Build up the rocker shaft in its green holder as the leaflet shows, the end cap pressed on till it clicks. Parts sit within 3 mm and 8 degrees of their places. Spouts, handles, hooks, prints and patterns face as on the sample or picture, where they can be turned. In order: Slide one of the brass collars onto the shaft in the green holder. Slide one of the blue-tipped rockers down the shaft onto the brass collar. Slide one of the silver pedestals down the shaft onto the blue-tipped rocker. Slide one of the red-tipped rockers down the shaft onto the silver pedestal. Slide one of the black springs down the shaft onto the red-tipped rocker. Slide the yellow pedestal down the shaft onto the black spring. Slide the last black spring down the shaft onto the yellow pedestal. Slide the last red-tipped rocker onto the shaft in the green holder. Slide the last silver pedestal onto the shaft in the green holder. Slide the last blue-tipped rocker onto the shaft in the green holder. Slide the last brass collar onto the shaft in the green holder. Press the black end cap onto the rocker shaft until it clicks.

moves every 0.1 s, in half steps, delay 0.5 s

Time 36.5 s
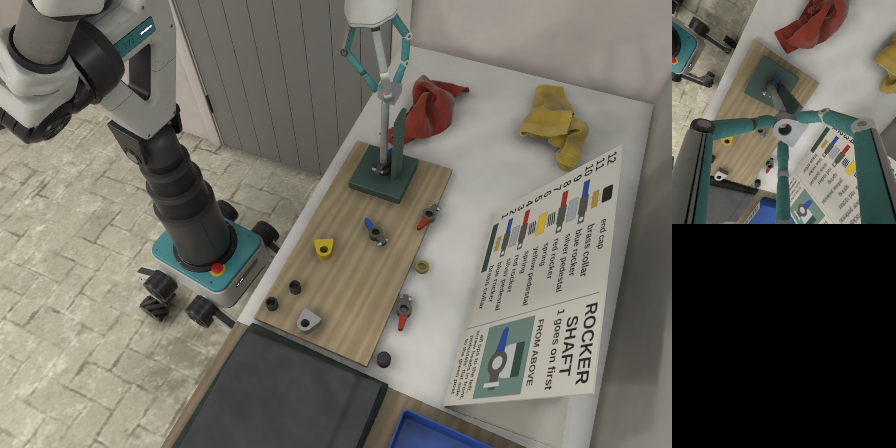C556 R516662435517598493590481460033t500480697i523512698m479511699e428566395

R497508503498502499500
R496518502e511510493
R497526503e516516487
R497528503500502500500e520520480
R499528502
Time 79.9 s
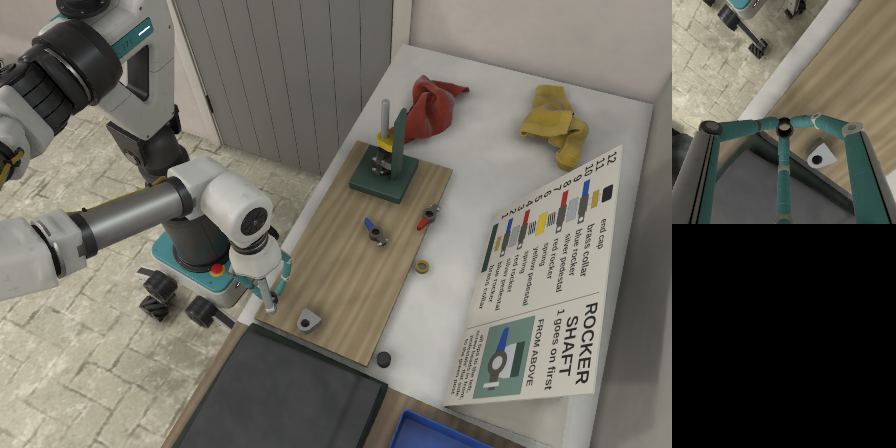C556 R459718359500600500596500473017t500486699i513508699m486508699e382615318

R578418615500508500500e594444568
R578420615502508501500e592452571
R580420614502508501500e589456577
R580420614501508498500e585460582
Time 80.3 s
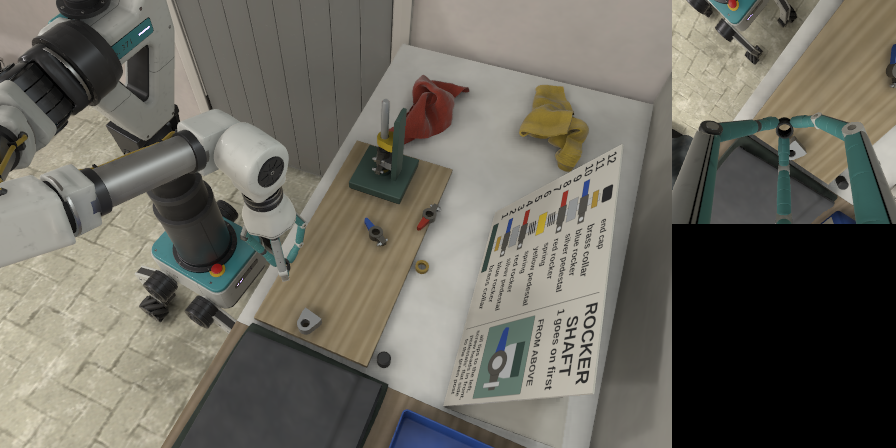C556 R468703370500600500596500471017t500486699i513508699m486508699e392605324

R580422616501508498500e583464585
R580422616501508498500e580466591
R580424616500508500500e579472595
R580426616500508500500e577476601
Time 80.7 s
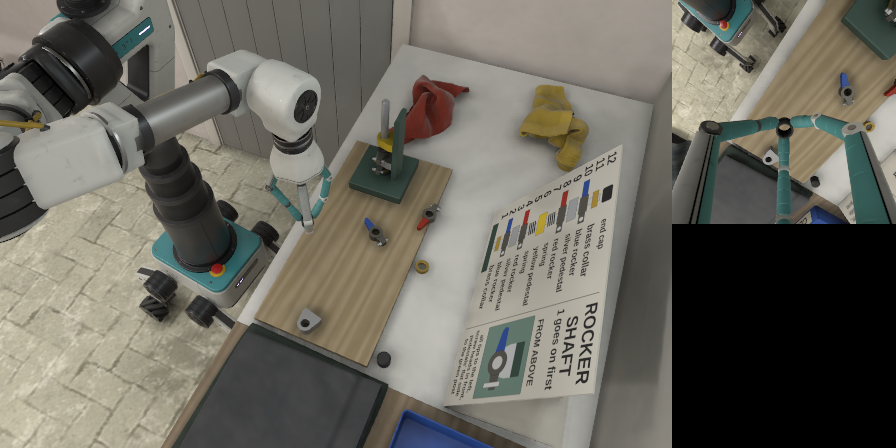C556 R479691386500600499594500467017t500486699i513508699m486508699e408596334

R581428618500508500500e575482607
R583432619e572490610
R578442615501506498500e568496609
R574454608e562502607
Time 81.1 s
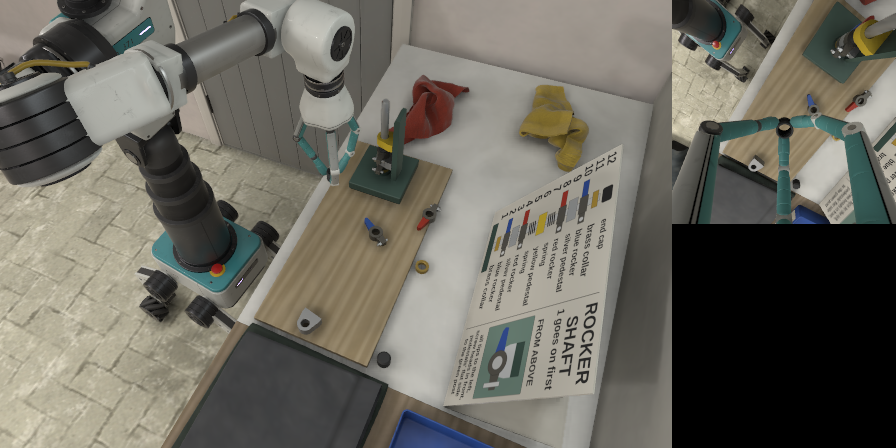C556 R492679403500600500593500463017t500486699i513508699m486508699e421589348

R559470588
R543482564
R525492539
R512496520
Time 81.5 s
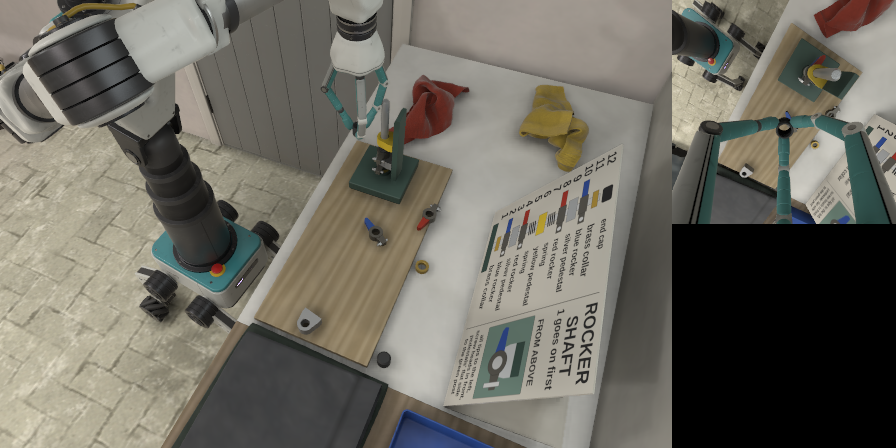C556 R504668420499600500591501459017t500486699i513508699m486508699e433586364

hold
hold
hold
hold
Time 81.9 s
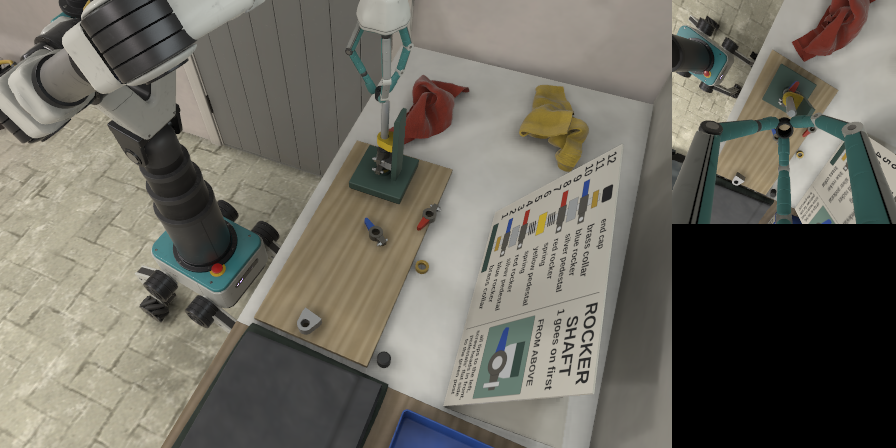C556 R514663435500600500590500457017t500486699i513508699m486508699e441586379

R500508500t500509497m514493495
R500518500
R500526500
R500528503
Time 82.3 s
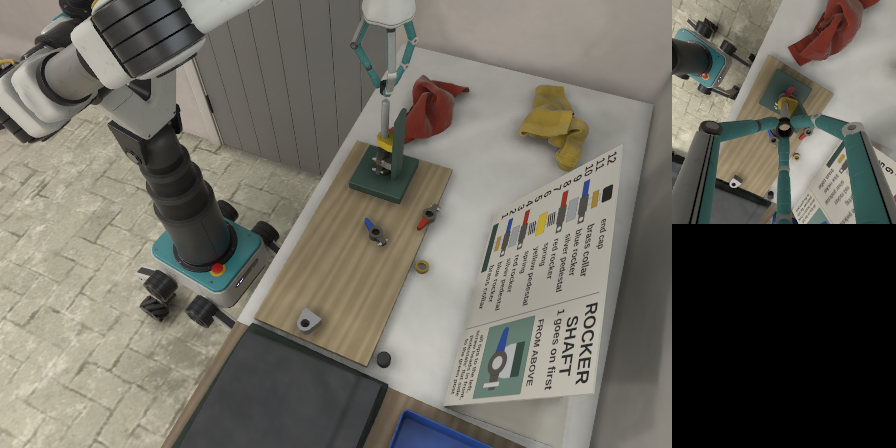C556 R516662437500600500590500457017t500486699i513508699m486508699e443587381

R499526502
R497528503
R499536502
R500548503
R500566503e515526494
